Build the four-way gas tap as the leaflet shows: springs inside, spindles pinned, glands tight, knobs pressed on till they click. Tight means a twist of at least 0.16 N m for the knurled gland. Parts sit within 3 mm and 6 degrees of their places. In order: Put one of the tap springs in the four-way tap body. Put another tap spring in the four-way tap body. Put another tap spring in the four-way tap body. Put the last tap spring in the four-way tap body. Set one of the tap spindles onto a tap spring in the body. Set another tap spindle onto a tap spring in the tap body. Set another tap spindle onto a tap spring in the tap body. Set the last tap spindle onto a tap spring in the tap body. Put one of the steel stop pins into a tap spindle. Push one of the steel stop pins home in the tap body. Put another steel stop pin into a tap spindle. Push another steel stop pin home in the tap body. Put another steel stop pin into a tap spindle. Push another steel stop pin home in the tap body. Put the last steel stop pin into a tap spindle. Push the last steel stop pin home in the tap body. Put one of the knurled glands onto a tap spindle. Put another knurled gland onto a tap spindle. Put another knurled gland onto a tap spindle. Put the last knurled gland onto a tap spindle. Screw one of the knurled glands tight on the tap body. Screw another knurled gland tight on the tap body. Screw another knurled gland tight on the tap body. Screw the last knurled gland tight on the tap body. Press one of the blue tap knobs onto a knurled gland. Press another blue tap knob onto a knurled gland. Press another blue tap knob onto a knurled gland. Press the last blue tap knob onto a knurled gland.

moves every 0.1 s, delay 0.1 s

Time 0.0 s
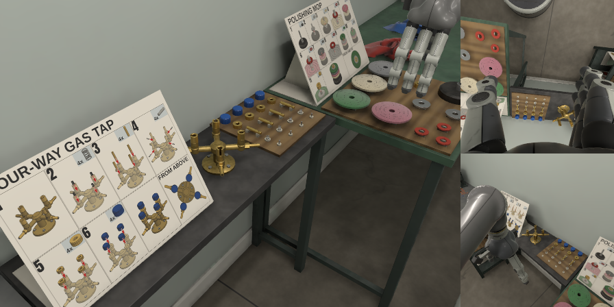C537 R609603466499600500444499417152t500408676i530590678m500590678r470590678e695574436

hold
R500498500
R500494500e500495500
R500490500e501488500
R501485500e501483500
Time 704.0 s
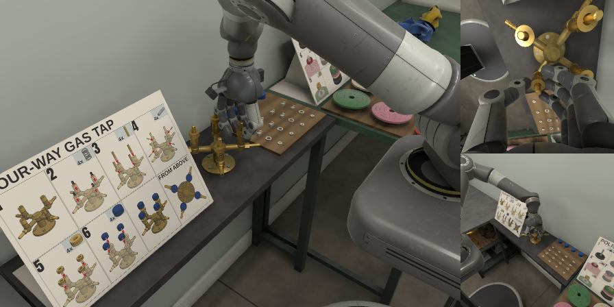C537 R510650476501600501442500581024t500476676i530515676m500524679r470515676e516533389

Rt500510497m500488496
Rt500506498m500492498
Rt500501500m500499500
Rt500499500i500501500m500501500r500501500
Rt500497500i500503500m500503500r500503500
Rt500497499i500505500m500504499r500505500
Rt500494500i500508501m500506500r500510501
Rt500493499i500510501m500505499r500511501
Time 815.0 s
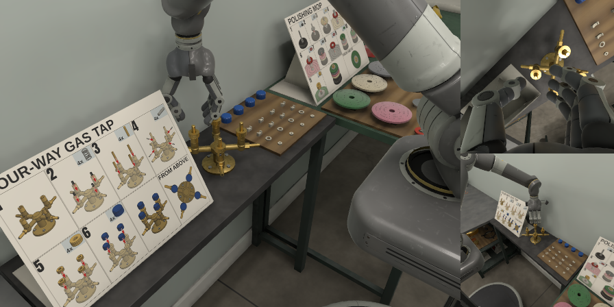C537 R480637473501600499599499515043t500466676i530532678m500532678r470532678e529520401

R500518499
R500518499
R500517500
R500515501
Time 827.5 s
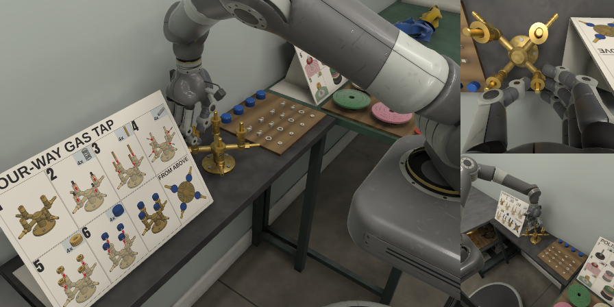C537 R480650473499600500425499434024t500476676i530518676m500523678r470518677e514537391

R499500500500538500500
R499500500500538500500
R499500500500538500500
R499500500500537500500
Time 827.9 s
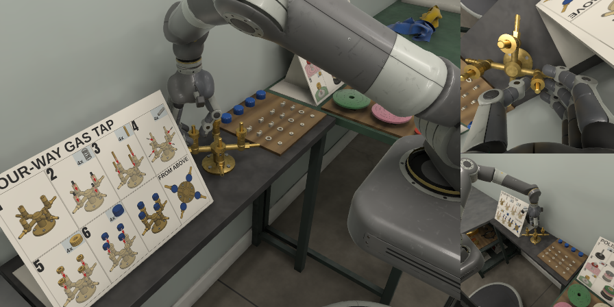C537 R480650473499600501401499488024t500476676i530518676m500523678r470517677e513539390

R499500500500531500500
R499500501500523500500
R499500501500513500500
hold
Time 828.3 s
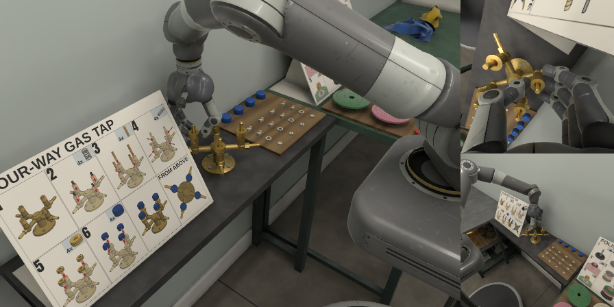C537 R480650473500600501403500524024t500476676i530518676m500523678r470517677e512540389

hold
Rt500508498m500493498
Rt500503499m500497499
Rt500499500m500501500
Rt500498500i500502500m500502500r500502500
Rt500497500i500504500m500503500r500504500
Rt500496500i500505500m500504500r500505500
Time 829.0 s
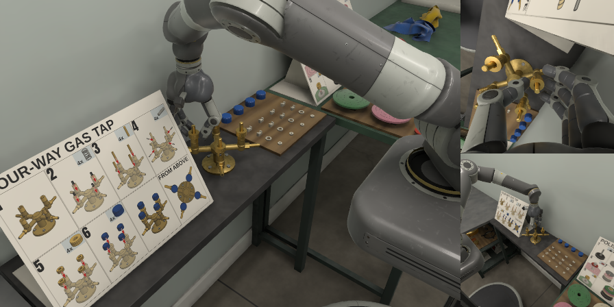C537 R479650473500600501403500525028t500473676i530519676m500525678r470519677e512540389

Rt500494500i500508501m500505500r500509501
Ri500507501r500508501
Rt500497500i500506501r500507501
Ri500504501
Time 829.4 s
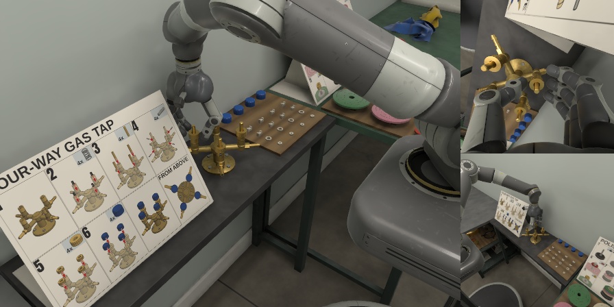C537 R479650473500600501403500524038t500468676i530527677m500530678r470527678e512540389

hold
R500500500499494500500
R500500500498486500500
R500500501497475501500
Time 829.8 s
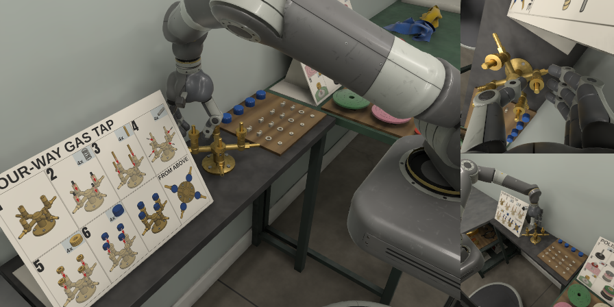C537 R479650473500600499401500514039t500468676i530529678m500530678r470529678e513539391

R500501501496464502500e501499513
R500501502495459503500
R500501501495458503500
R500500501497458503500
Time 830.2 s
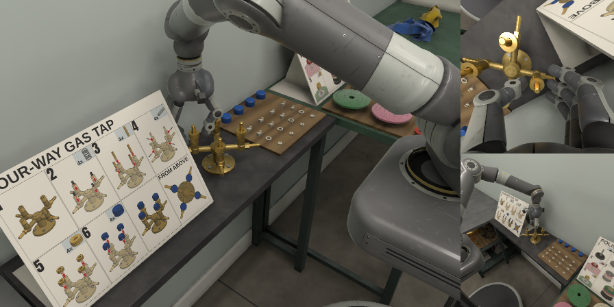C537 R479650473499600492411495455039t500468676i530529678m500530678r470529678e514538397

R500500499499459504500
R501500499500459504500
R501500500500458504500
R500500501500458504500
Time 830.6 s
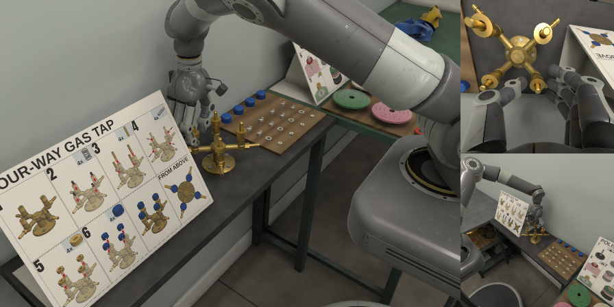C537 R480650473499599490457491410039t500468676i530529678m500530678r470529678e515536399

R500500500500459504500
R501500500500458504500
R501500500500458504500
R500499500501459504500
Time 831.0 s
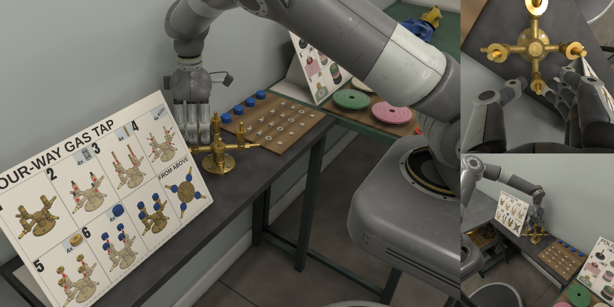C537 R480651473500599489521490403039t500468676i530529678m500530678r470529678e517534402

R500499500501459504500
R500499499502458504500
R500499499504458503500
R500499498505458502500
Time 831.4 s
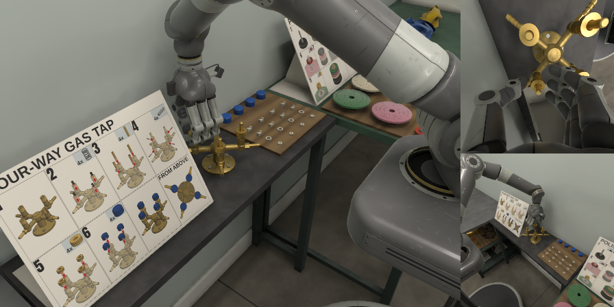C537 R480650473500600493576495436039t500468676i530529678m500530678r470529678e519531401

R500499499505458502500
R501499500504458501500e504494496
R501499500502459501500
R500500499501467500500
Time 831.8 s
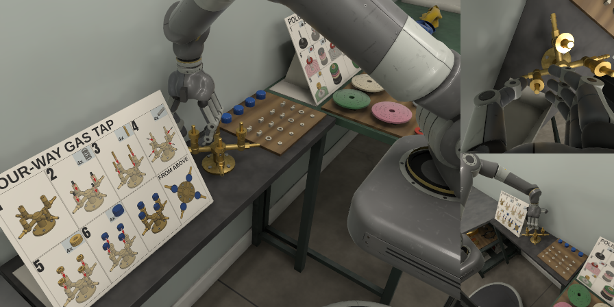C537 R480650473501600498600499495039t500468676i530529678m500530678r470529678e521528400

R500500501501477500500t500503500i500498500m500497500r500498500
R500499500500488500500t500511500i500490500m500488500r500490500
Rt500503499i500499500m500498499r500499500
R500500500500500500500t500502500i500499500m500498500r500499500
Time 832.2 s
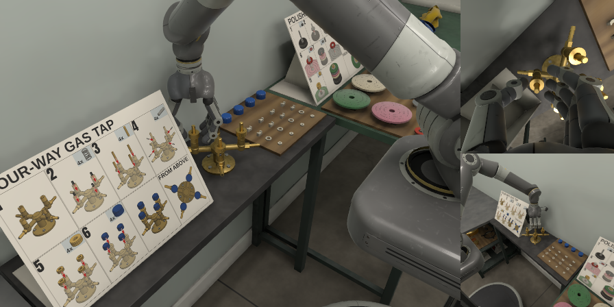C537 R480650473501600499599499517027t500473676i530524678m500524679r470524678e522527401

Rt500501500i500495500m500499500r500495500
Rt500501500i500495500m500499500r500495500
Rt500501500m500500499
Rt500501500i500500499m500499500r500500499
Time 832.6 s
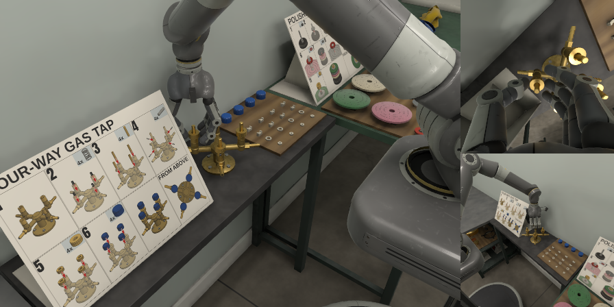C537 R480650473501600499599499517027t500473676i530521677m500524678r470521677e522527401

Rt500505498i500499499m500497499r500499499
Rt500508497i500497499m500495499r500497499
Rt500510496i500496499m500494498r500496499
Rt500509497
Rt500508498
hold
Rm500494498
hold
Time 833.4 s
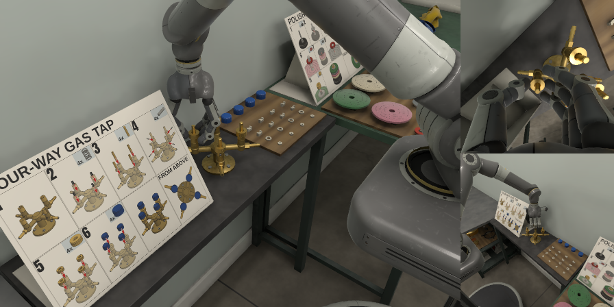C537 R480650473501600499599499517024t500476675i530517676m500523678r470517676e522527401

Rm500493499
Ri500499500r500499500
R501500500500507500500
R501500500500515500500t500508498m500493498
R501500500500525500500
R501500500500534500500m500492498
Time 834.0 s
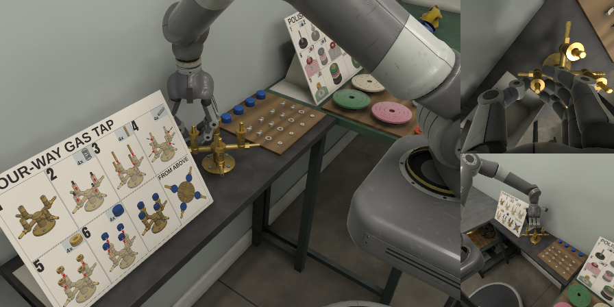C537 R480650473501600499600499494024t500476675i530516676m500523678r470516676e521528400

R501500500500537500500
R501500500500538500500
R501500499500538500500
R500500499500538500500
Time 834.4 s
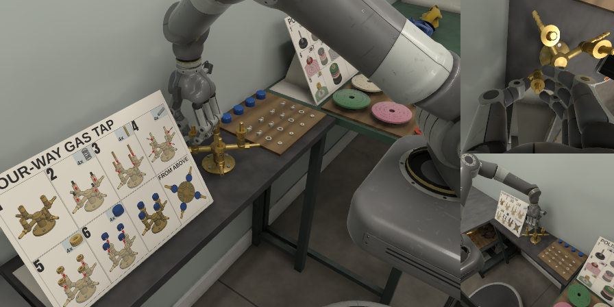C537 R480650473500600499580499440024t500476676i530516676m500523678r470516676e519531397

R500500499500538500500
R500500499500537500500
R500500499500537500500
R500500499500538500500
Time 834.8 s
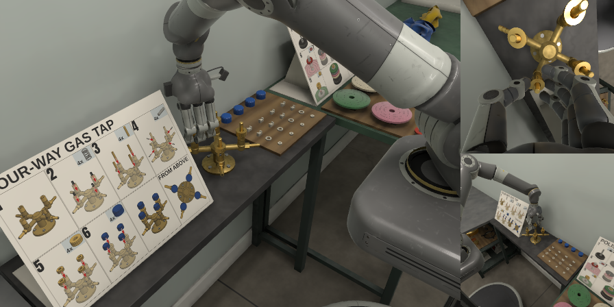C537 R480650473499600499533499406024t500476676i530516676m500523679r470516676e517533394

R500500499500538500500
R500500500500538500500
R499500499500538500500
R499500499500538500500
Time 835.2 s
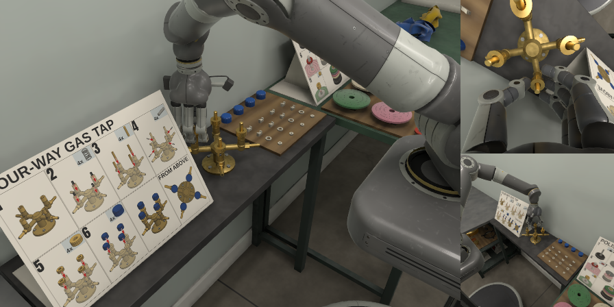C537 R480650473499600500474499403024t500476676i530516676m500523679r470516676e515535392

R499500500500538500500
R499500500500538500500
R499500500500538500500
R499500500500538500500
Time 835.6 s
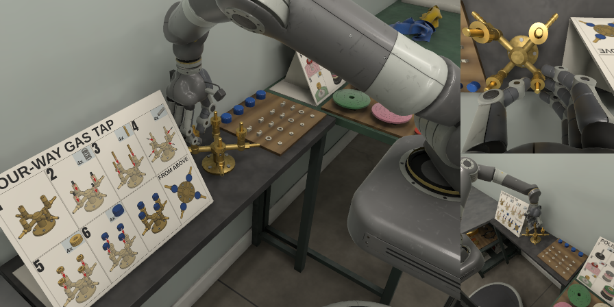C537 R480650473499600500424499435024t500476676i530516676m500523679r470516676e514538391

R499500500500537500500
R499500500500538500500
R499500501500538500500
R499500501500537500500
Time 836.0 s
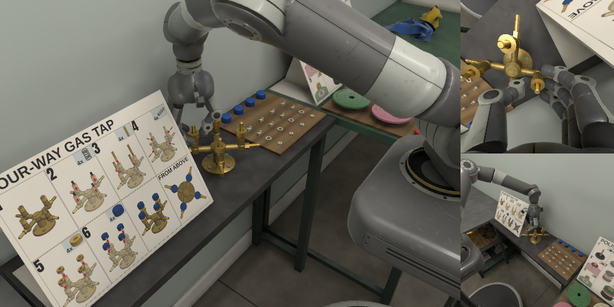C537 R480650473500600501401500488024t500476676i530516676m500523679r470516676e512540389

R499500501500531500500
R499500501500523500500
R499500501500513500500
hold
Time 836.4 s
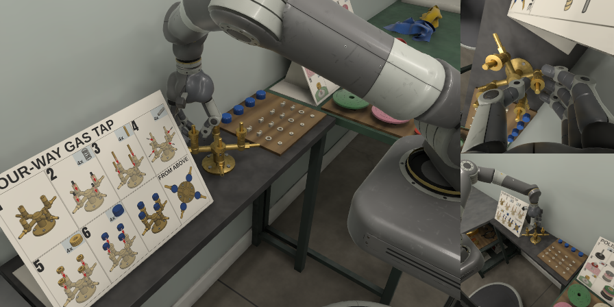C537 R480650473500600501403500524024t500476676i530516676m500523679r470516676e512541389

hold
Rt500507498i500499500r500499500
Rt500503499m500497499
Rt500499500i500501500m500501500r500501500
Rt500498500i500503500m500502500r500503500
Rt500497500i500504500m500503500r500504500
Rt500496500i500505500m500504500r500505500
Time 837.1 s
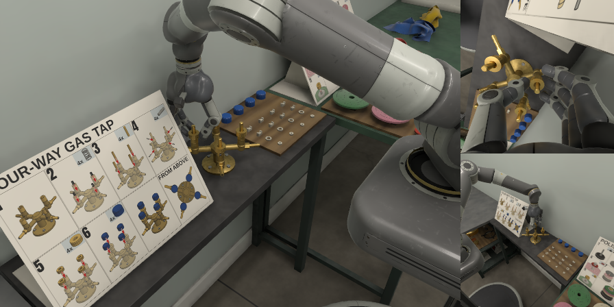C537 R479650473500600501403500524028t500473676i530518676m500525679r470518676e512541389

Rt500494500i500509501m500505500r500509501
Ri500509501r500509501
Rt500497499i500507501r500508501
R500500500t500499500i500504501
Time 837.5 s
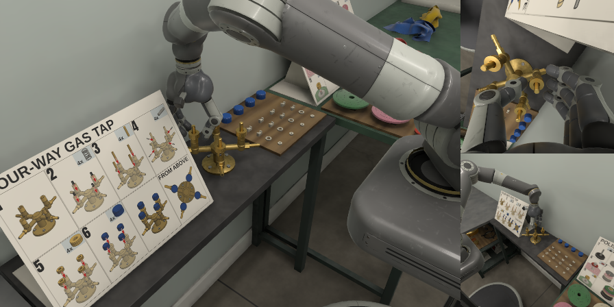C537 R479650473500600501403500524038t500468676i530527677m500529679r470527677e512541389

Ri500503501
R500500500500494500500
R500500500499486500500
R500500501497475501500
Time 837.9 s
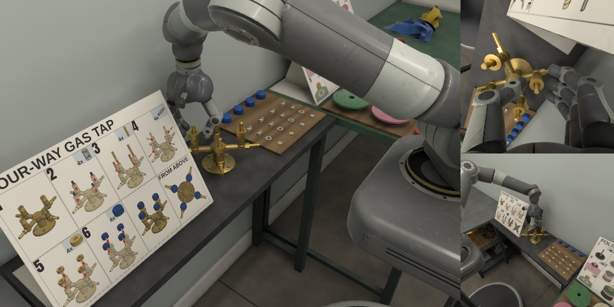C537 R479650473500600500401500514039t500468676i530529678m500530679r470529677e512540389

R501501502495464502500
R501501501494459502500e502498516
R501500501495459503500
R500500500497458504500
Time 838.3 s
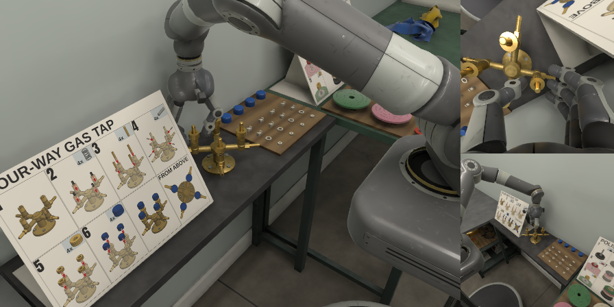C537 R479650473499600492410495456039t500468676i530529678m500530679r470529677e513539396

R500500500499458504500
R500500500500458504500
R500500500500459504500
R501500500500459504500
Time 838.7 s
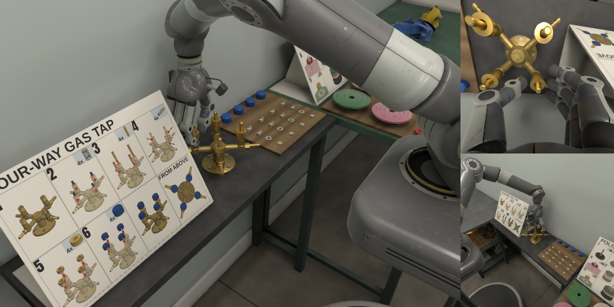C537 R479651473499599490457490410039t500468676i530529678m500530679r470529677e515537399

R501500500500458504500
R501500500501458504500
R500500500501458504500
R501499500500458504500
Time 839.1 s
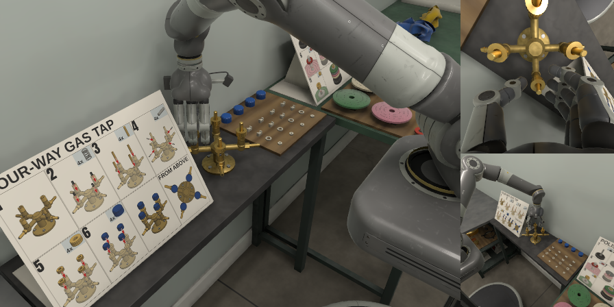C537 R480651473500599490521490403039t500468676i530529678m500530679r470529677e516535400

R500499500501459504500e502496501
R500499500503459504500
R500500498504458503500
R500499499504458502500
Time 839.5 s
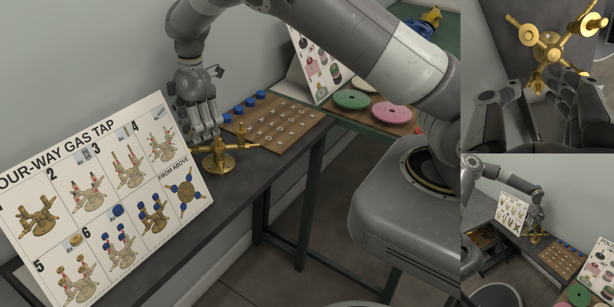C537 R480650473500600493576496436039t500468676i530529678m500530679r470529677e518532400

R500499499504458502500
R500499499504458501500
R500499499503459501500
R500500500502467500500
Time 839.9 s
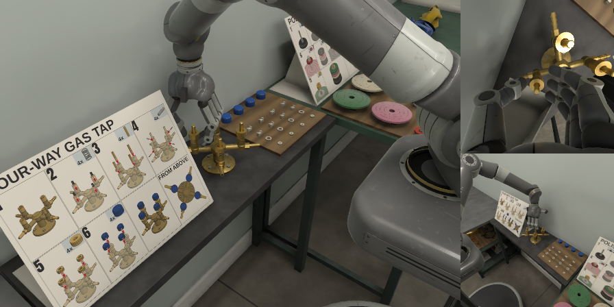C537 R480650472500600498600499495039t500468676i530529678m500530679r470529677e520529399

R501500501501477500500t500503500i500497500m500496500r500499501
R500500500500488500500t500511500i500489500m500488500r500490501
Rt500512500i500488500r500489500
Rt500503499i500499499m500498499r500499499
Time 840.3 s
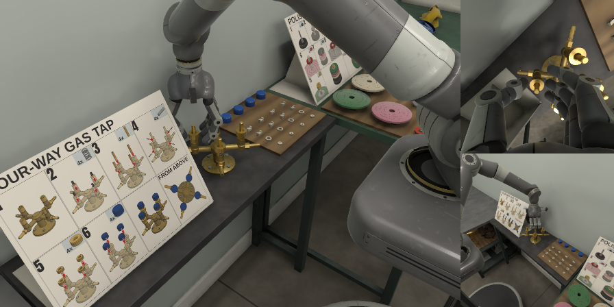C537 R480650473501600499598499517025t500474676i530522678m500523679r470523678e521528400

Rt500504498i500500499m500497498r500500499
Rt500507497i500499499m500495497r500500499
Rt500509497m500494498r500497499
Ri500496499m500494498r500496499
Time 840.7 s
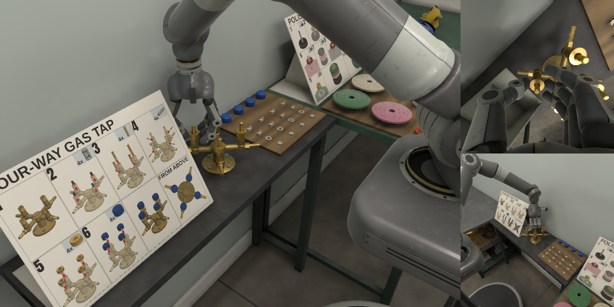C537 R480650473501600499599499517025t500475675i530520677m500523678r470522677e521528400

Rt500508497m500493498
hold
Rt500508498
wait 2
R501499500500508500500i500499500r500499500
R501500500500518500500
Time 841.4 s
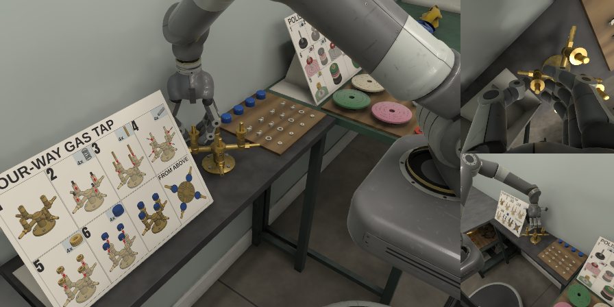C537 R480650473501600499599499512024t500476676i530518677m500523678r470519677e521529399

R501500500500527500500t500509497m500492498
R501500500500534500500
R501500500500538500500
R501499500500539500500
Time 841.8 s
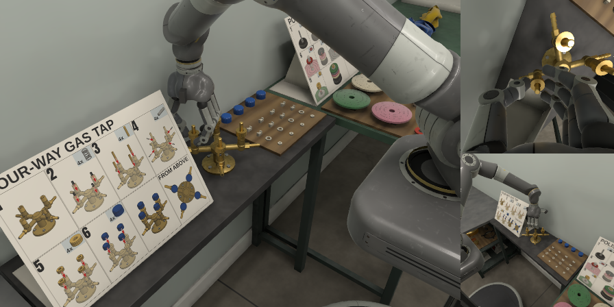C537 R480650473500600499593499463024t500476675i530517677m500523678r470518677e519531397

R501500499500538500500
R501500499500538500500
R501500499500538500500
R500500499500538500500
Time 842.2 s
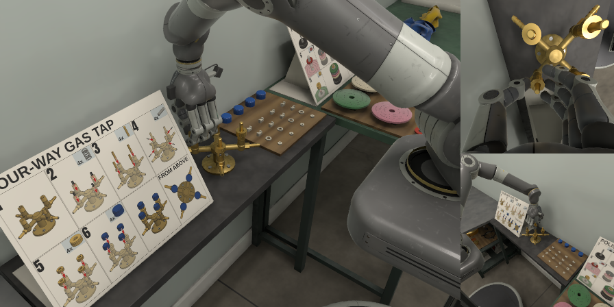C537 R480650473500600499556499417024t500476675i530517677m500523678r470518677e517533394

R500500499500538500500
R500500499500538500500
R500500499500538500500
R500500499500538500500
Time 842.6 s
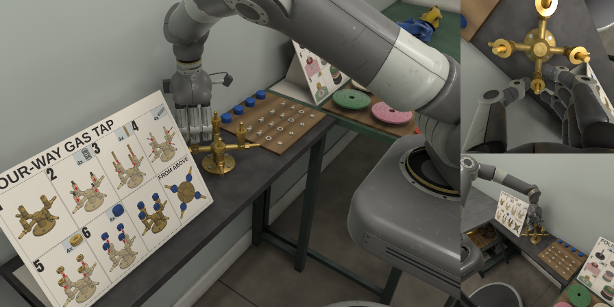C537 R480650473499600500500500400024t500476675i530517677m500523678r470518677e515535392

R499500499500538500500
R499500500500537500500
R499500500500537500500
R499500500500538500500
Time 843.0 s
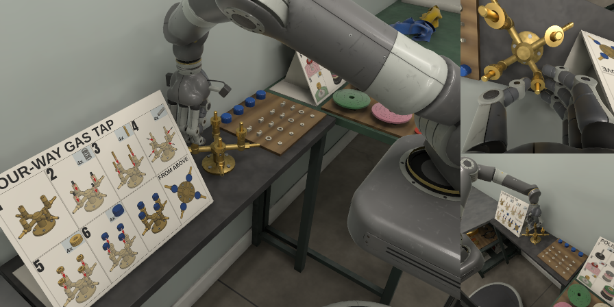C537 R480650473499600500445500417024t500476675i530517677m500524678r470518677e513538391

R499500500500538500500
R499500500500538500500
R499500500500538500500
R499500500500538501500
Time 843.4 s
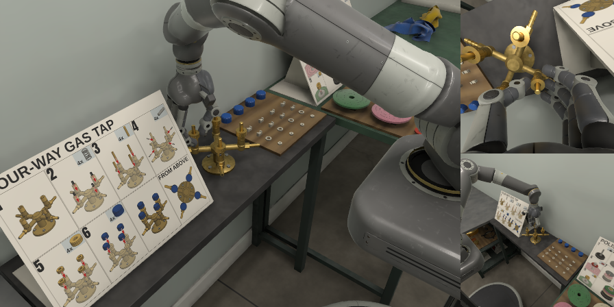C537 R480650473500600500407500462024t500476675i530517677m500523678r470518677e512540389

R499500500500538501500
R499500501500536500500
R498500501500529500500
R498500501500521500500e497506497
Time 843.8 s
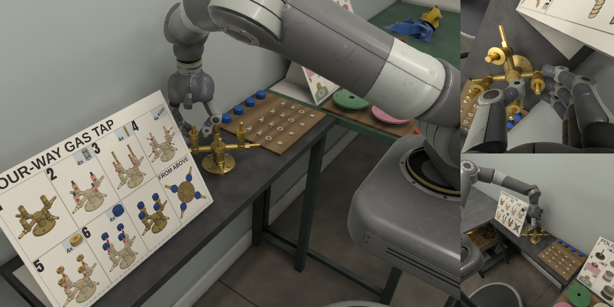C537 R480650473499600501401499514024t500476675i530517677m500523678r470518677e512541388

R499500501500512500500
hold
hold
R500500500500500500500
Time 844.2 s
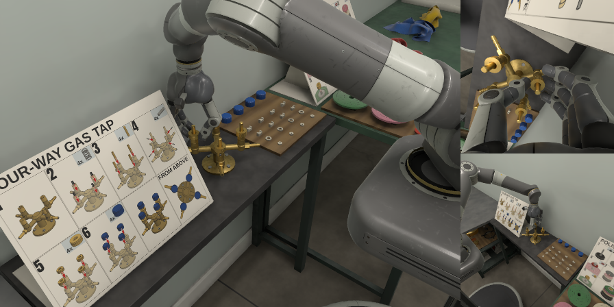C537 R480650473500600501403500526024t500476675i530517677m500523678r470518677e511542388

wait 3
Rt500507498m500493498
Rt500503499m500497499
Rt500499500m500501500
Rt500498500i500502500m500502500r500502500
Rt500497500i500504500m500503500r500504500
Rt500496500i500505500m500504500r500505500
Rt500494500i500509501m500505500r500508501
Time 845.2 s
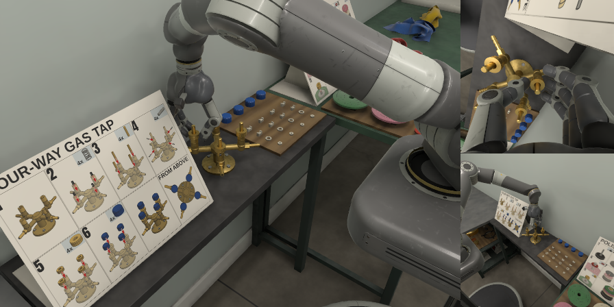C537 R480650473500600501403500525030t500473676i530520677m500527679r470521677e511542388

Ri500508501m500503500r500507501
Rt500497500
Ri500504501r500503501
hold
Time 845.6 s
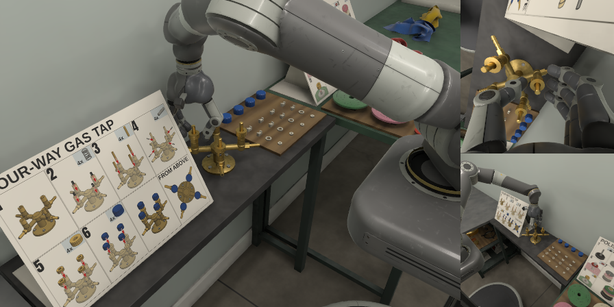C537 R480650473500600501403500525037t500469676i530528678m500530679r470528678e511542388

R500500501499493500500
R499500501498485500500r500501500
R499500501497475501500
R500500501496464502500
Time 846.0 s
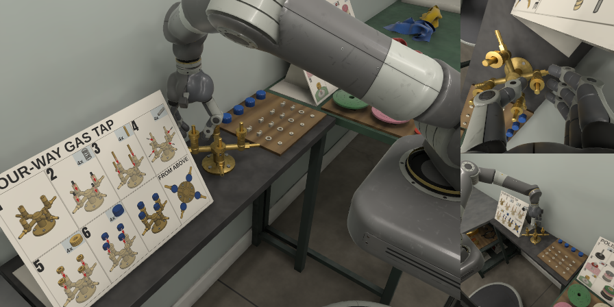C537 R479651473499600498400500502038t500469676i530529678m500530679r470529678e511541390

R500500502495459503500
R500500501495458503500
R500500501497458503500
R500499500499459504500
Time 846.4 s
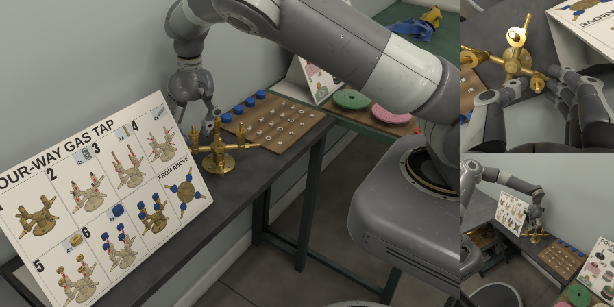C537 R479651473499600491419494441038t500469676i530529678m500530679r470529678e513539397

R501499500500459504500
R501500500500458504500
R500500500500458504500e501498501
R500500500500458504500
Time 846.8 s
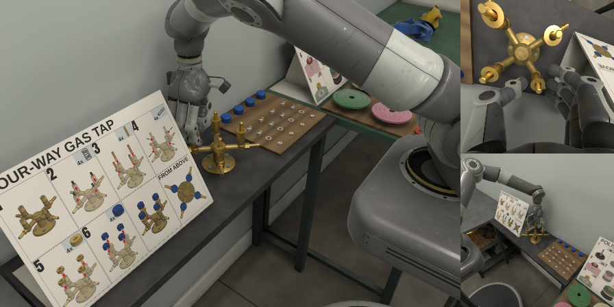C537 R479650473499599490472490405038t500469676i530529678m500530679r470529678e514538398

R500500499500458504500
R500500500500459504500
R501500501501459504500
R501500500501458505500
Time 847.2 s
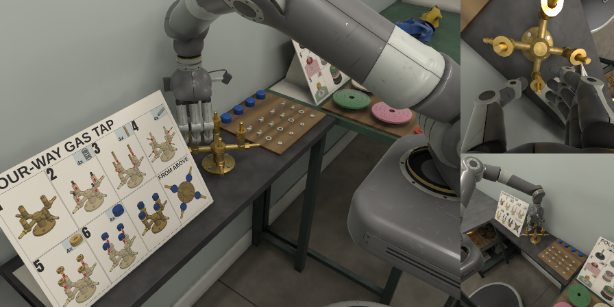C537 R480651473500599490536490407038t500469676i530529678m500530679r470529678e515536400

R501499499502458504500
R500499499504458503500
R499499498505458502500
R500499499505458502500
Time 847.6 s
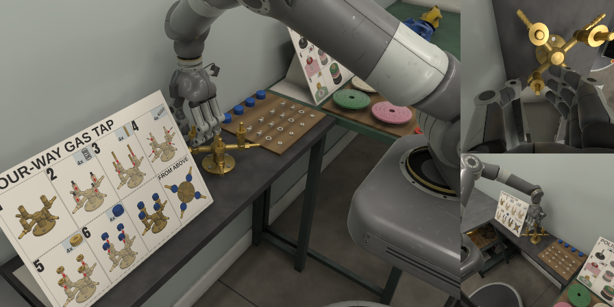C537 R480650473500600495586497449038t500469676i530529678m500530679r470529678e517533398

R501500500504458501500
R501500499503459500500
R500500499501467500500
R500500500500478500500t500502500i500497500m500496499r500498500
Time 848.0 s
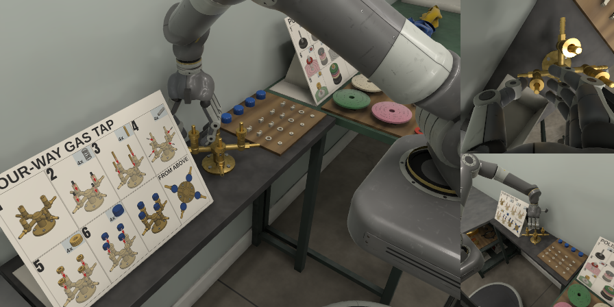C537 R480650472501600499600499507038t500469676i530529678m500530679r470529678e519530398

R500499501500488500500t500511500i500489500m500488499r500489500
Rt500502500i500499500m500498500r500499500
Rt500501500i500499500m500499500r500499500
Rt500499500i500495500m500500499r500495500
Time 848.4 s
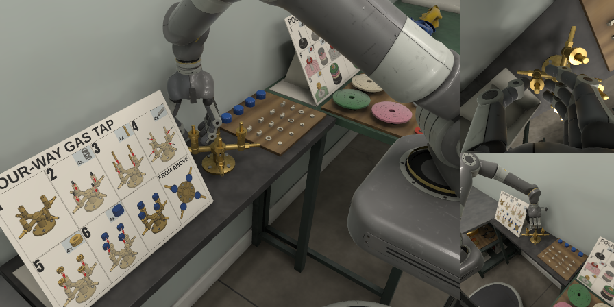C537 R480650473501600499598499517029t500473676i530525678m500525678r470525678e520529399

Rt500501500i500495500m500499500r500495500
Rt500501500i500495500r500495500
Rt500502500i500499500r500499500
Rt500505498i500498499m500497499r500498499
Rt500509498i500496499m500495499r500496499
Rt500510496i500495498m500495498
